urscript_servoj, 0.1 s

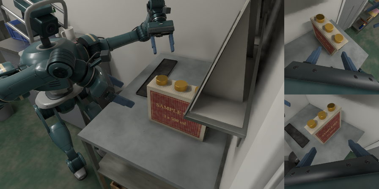R joints 112 18 -83 62 -63 68 -20, 589 22 288, 28 65 -71, 92 -39 1, 105. L joints 102 66 -58 93 -78 88 -3, 500 321 301, 56 -41 -72, -59 -81 0, 66. Torso joints 253. Base. Camera 983 -248 656, -59 52 -63, 70 72 -6
servoj([1.9509, 0.3141, -1.4566, 1.0795, -1.0913, 1.1917, -0.3471]) # right
rq_move(12) # right
servoj([1.7790, 1.1592, -1.0191, 1.6308, -1.3608, 1.5347, -0.0505]) # left
rq_move(102) # left
set_torso([0.253])
set_base([0.000, 0.000, 0.0000])

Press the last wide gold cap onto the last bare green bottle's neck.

servoj([1.7832, 1.1857, -1.0067, 1.6213, -1.3446, 1.5589, -0.0772]) # left
set_base([0.000, 0.000, -0.0001])
